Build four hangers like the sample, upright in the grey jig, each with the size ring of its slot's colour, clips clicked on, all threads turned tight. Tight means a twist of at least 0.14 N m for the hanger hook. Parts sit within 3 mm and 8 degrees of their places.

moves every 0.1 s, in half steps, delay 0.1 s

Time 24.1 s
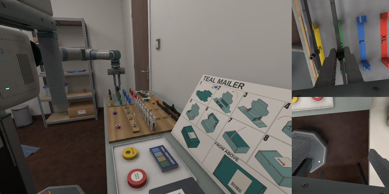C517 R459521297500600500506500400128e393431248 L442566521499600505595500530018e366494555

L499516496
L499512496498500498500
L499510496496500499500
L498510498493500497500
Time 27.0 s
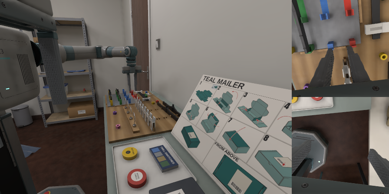C517 R459521297500600500506500400128e393431248 L477561491499600500595501530031e408491541

L603514411
L603514411
L603514411e600506401
L603514411e597506394
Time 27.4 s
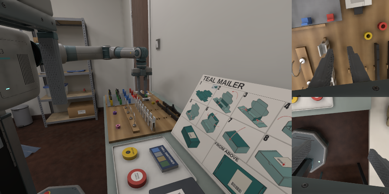C517 R459521297500600500506500400128e393431248 L495564476499600500595501530031e427493527

L603514413e593504386
L601514413
L600512416
L589512422
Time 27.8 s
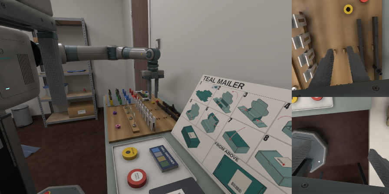C517 R459521296500600500506500400128e392431248 L512567461499600500595501530031e442493509

L577510433
L560508449
L545504463
L528502479
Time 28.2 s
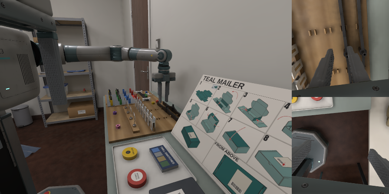C517 R459521296500600500506500400128e392431248 L526569449499600500595501530031e452495491

hold
hold
L498498500
hold
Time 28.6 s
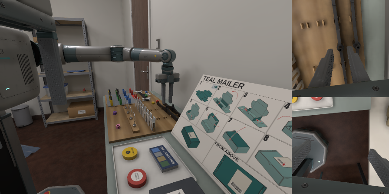C517 R459521296500600500506500400128e392431248 L530569446500600500595500530031e454496485

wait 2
L498498502
L497498505
hold
L497498505
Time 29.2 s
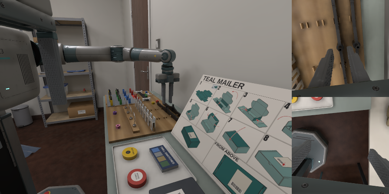C517 R459521296500600500506500400128e392431248 L530569446500600500595500530031e454496485

hold
hold
L498520500
L498542500
L496556501
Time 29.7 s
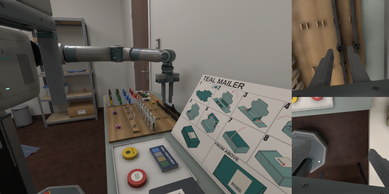C517 R459521296500600500506500400128e392431248 L530570446500600500595500530031e454496485

L497552503
L497538503
L498526502
L498514500
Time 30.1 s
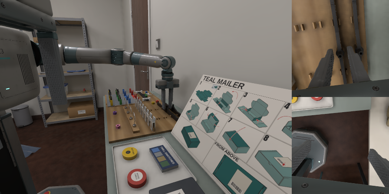C517 R459521296500600500506500400128e392431248 L530578446500600500595500530031e454501485

hold
hold
L496498501500500500470
hold
